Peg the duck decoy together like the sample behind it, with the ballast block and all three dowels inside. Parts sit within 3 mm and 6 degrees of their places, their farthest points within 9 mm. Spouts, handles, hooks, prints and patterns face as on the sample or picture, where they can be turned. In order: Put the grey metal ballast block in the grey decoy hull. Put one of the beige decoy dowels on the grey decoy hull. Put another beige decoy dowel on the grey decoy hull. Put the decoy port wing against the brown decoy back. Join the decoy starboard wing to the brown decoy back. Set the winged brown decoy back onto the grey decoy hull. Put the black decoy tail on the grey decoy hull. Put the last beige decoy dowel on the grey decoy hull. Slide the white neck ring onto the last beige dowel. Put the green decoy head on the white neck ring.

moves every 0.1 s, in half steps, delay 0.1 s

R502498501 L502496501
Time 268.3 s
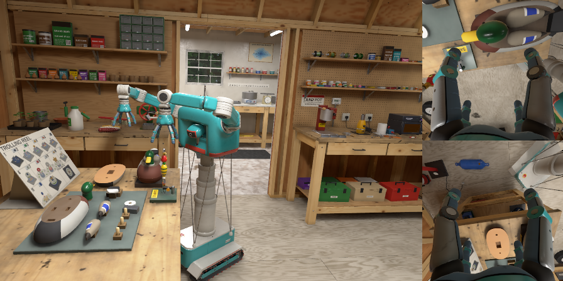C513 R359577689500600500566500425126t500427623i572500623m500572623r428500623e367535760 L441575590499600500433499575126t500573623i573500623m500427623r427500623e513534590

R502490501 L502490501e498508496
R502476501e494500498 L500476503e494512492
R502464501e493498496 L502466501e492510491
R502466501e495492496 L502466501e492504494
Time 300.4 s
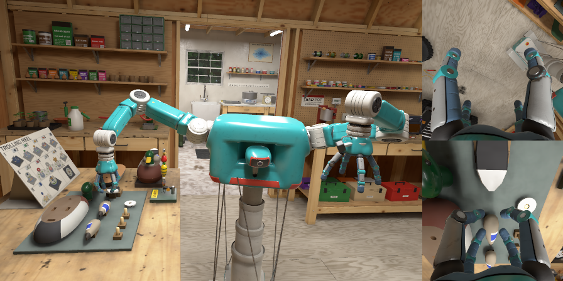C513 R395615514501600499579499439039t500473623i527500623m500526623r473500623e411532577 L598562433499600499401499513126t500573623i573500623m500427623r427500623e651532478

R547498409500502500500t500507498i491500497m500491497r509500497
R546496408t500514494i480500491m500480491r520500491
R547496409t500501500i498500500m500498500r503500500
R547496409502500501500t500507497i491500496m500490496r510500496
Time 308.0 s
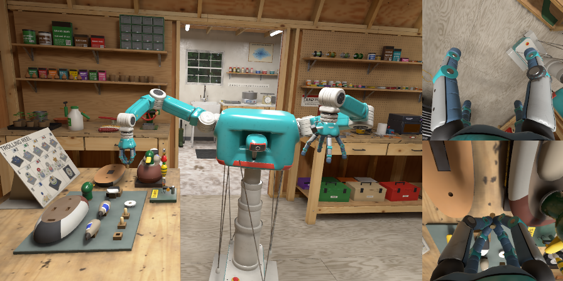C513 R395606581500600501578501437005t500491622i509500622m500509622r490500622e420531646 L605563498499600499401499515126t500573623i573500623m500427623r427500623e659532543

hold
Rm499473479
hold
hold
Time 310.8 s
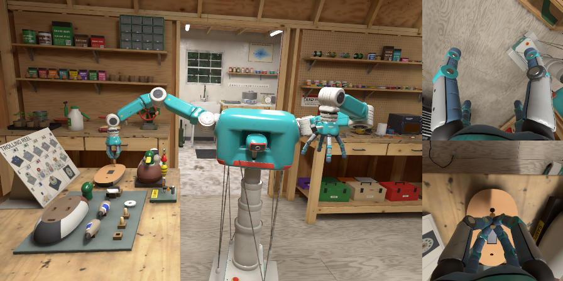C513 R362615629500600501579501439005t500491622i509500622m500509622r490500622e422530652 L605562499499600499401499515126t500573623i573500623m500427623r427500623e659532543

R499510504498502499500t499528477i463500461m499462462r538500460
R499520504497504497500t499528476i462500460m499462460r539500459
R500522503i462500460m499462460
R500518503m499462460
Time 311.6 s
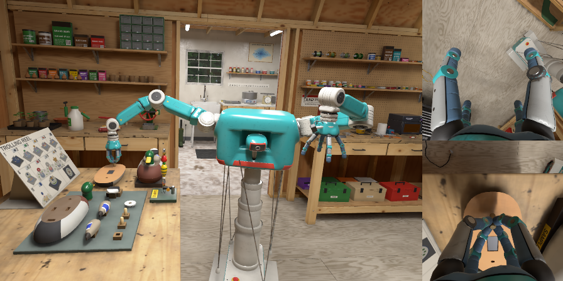C513 R361622630501600500578499437004t500491621i509500621m500509622r491500622e421532650 L605562499499600499401499515126t500573623i573500623m500427623r427500623e659532543

R500502503t499528476m499461460r539500459
Rm499461460
Rm499461460
R500512503m499461460
R500522503m499461460
R500532503i463500461m499461460
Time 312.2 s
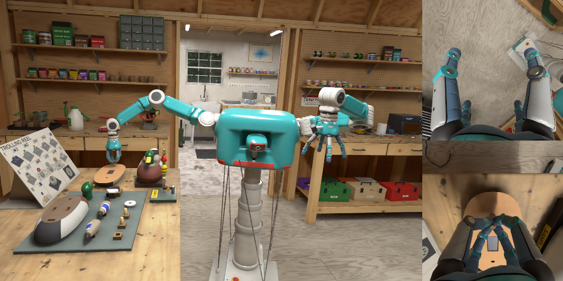C513 R361622630500600499578499437004t500491621i509500621m500509622r491500622e421533650 L605562499499600499401499515126t500573623i573500623m500427623r427500623e659532543

R502542501
R503546503
R503544503
R503536503
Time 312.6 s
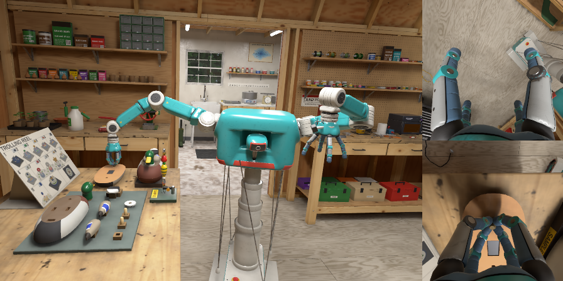C513 R361625629500600499578499437004t500491621i509500621m500509621r491500622e420535648 L605563499499600499401499515126t500573623i573500623m500427623r427500623e659532543

hold
hold
R502534501
R502536501
hold
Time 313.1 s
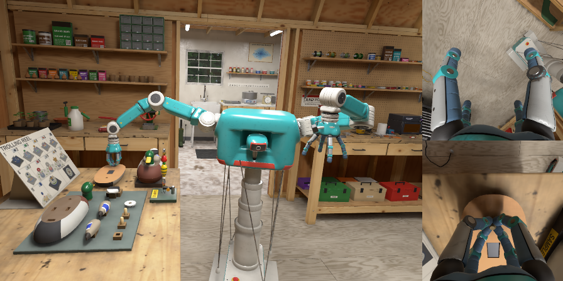C513 R361626630499600499578500437004t500492621i508500620m500509621r491500621e419535648 L606563499499600499401499515126t500573623i573500623m500427623r427500623e659532543

R502536501
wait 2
R502516501t500516489i477500484m500476483r524500483
R502500501t500499500i499500500m500499500r501500500
R500498503t500499500i501500500m500501500r499500500
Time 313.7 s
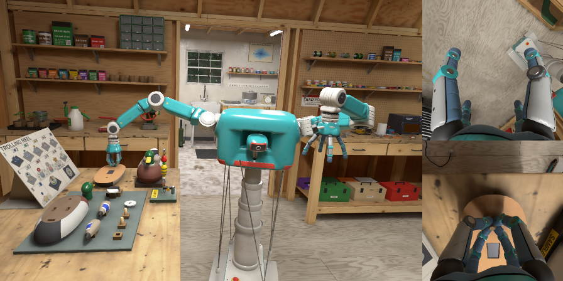C513 R361626630500600499578500437004t500491621i509500620m500509622r491500622e419535648 L606563499499600499401499515126t500573623i573500623m500427623r427500623e659532543

Rt500498500i502500500m500502500r498500500
Rt500497499i502500499m500502499r498500499
hold
R502498501t500499500
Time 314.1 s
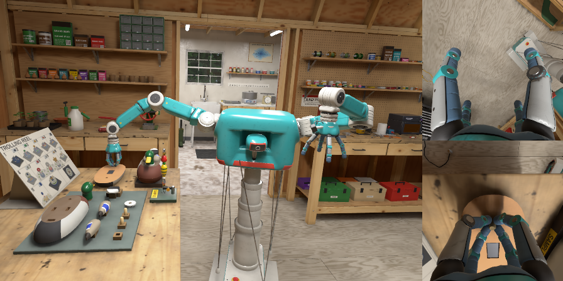C513 R361626630501600500578499437011t500488621i511500621m500512622r487500622e420535648 L605562499499600499401499515126t500573623i573500623m500427623r427500623e659532543

Rm500501500
hold
hold
R499480502
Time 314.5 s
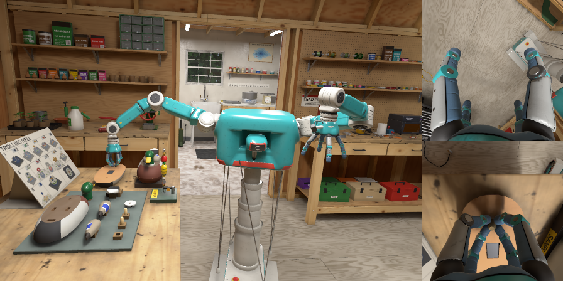C513 R361626630501600500578499437013t500487621i512500620m500514622r486500622e420534648 L605562499499600499401499515126t500573623i573500623m500427623r427500623e659532543

R501466498
R507464488
R517474473t500499500i502500501m500502500r498500500
R530476449t500497501i503500502m500503501r497500501
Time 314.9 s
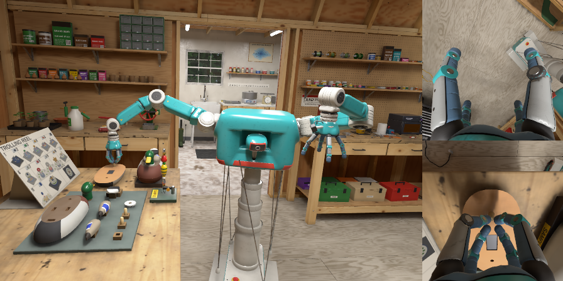C513 R363620627501600500578499437013t500487621i512500620m500514622r486500622e421531651 L605562499499600499401499515126t500573623i573500623m500427623r427500623e659532543

R539476428i504500502e505492509
R544478419t500497501m500502501r498500501
R546482416t500498501i502500501
R547488419i502500501r499500501
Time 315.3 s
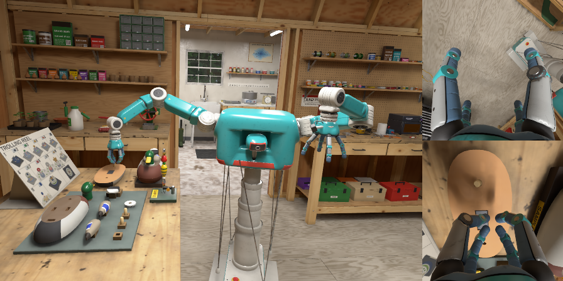C513 R372616610501600500578499437019t500484623i516500622m500517623r484500623e422530651 L605562499499600499401499515126t500573623i573500623m500427623r427500623e659532543

R544490422
R536494439
R526496456
R514496477
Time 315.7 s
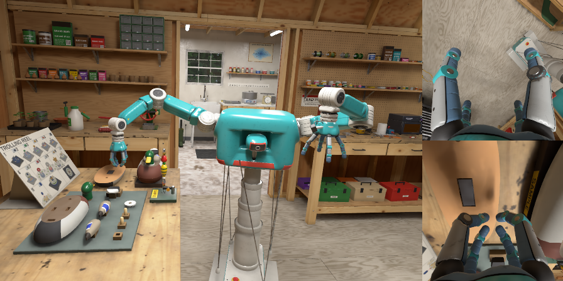C513 R379615597501600500578499437020t500483623i517500623m500517623r483500623e421531649 L605562499499600499401499515126t500573623i573500623m500427623r427500623e659532543

hold
hold
hold
B504500500
B515500501
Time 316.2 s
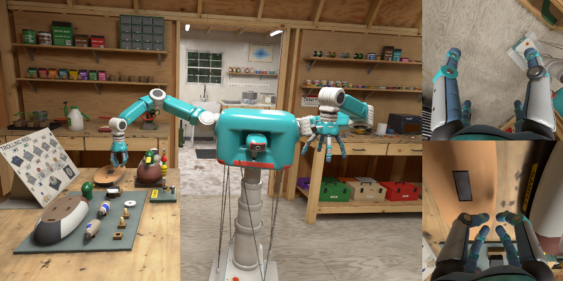C513 R380615595501600499578499437020t500483623i517500623m500517623r483500623e421531648 L605562499499600499401499515126t500573623i573500623m500427623r427500623e659532543

B529500502
B542500503
B551500504
B555501506
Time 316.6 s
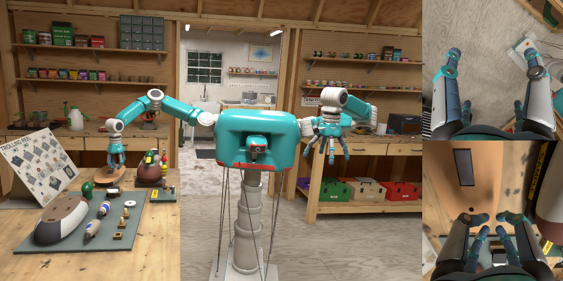C513 R378615581501600499578499437020t500483623i517500623m500517623r483500623e418531630 L603562484499600499401499515126t500573623i573500623m500427623r427500623e657532526

B553501506
B544501502
B532501499
B518501498
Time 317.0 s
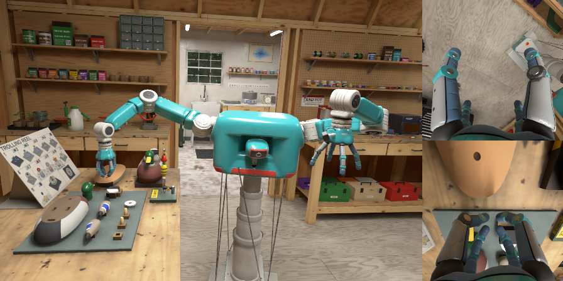C513 R376615558501600500579499439020t500483623i517500623m500517623r483500623e415531612 L602563466499600500401499513126t500573623i573500623m500427623r427500623e656532512

hold
hold
hold
hold
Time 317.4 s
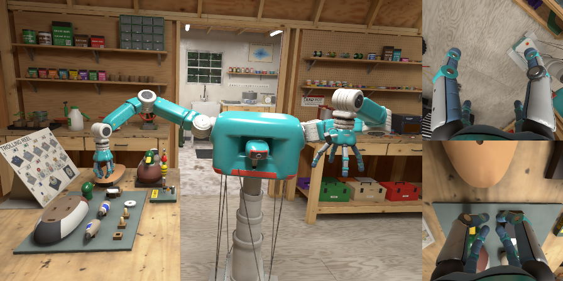C513 R375615555501600499579499439020t500483623i517500623m500517623r483500623e415531608 L602562462499600499401499513126t500573623i573500623m500427623r427500623e655532507

hold
hold
hold
hold
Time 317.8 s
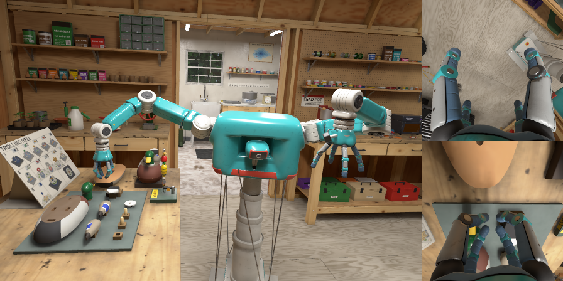C513 R375615555501600499579499438020t500483623i517500623m500517623r483500623e415531608 L601562462499600499401499514126t500573623i573500623m500427623r427500623e655532507

hold
R511498483 B500500500
R525496461
R538498436
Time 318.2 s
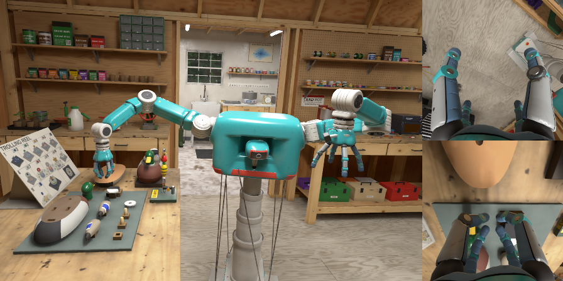C513 R376615554501600499579499438020t500483623i517500623m500517623r483500623e415532608 L601562462499600499401499514126t500573623i573500623m500427623r427500623e655532507

R545498421
R550498412
R552496410
R553496411
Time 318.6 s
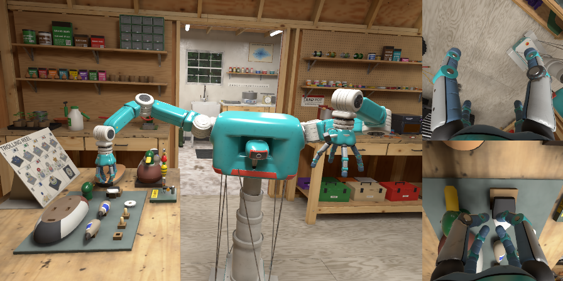C513 R385615538501600499579499438020t500483623i517500623m500517623r483500623e412536601 L601562462499600499401499514126t500573623i573500623m500427623r427500623e655532507

R553498411502502501500
R552498410
R552496410t500499500m500501500
R553496411
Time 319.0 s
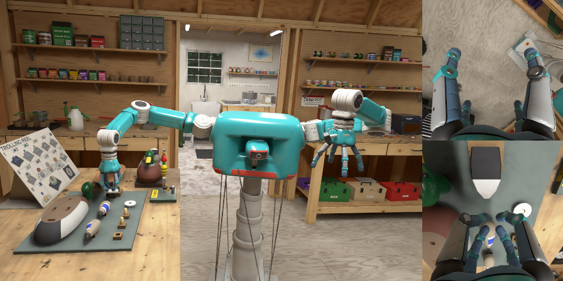C513 R398615516501600500578500438020t500483623i517500623m500517623r483500623e410546583 L601562462499600499401499514126t500573623i573500623m500427623r427500623e655532507

R552498413e513524422
R550498412
R552496410
R552496413
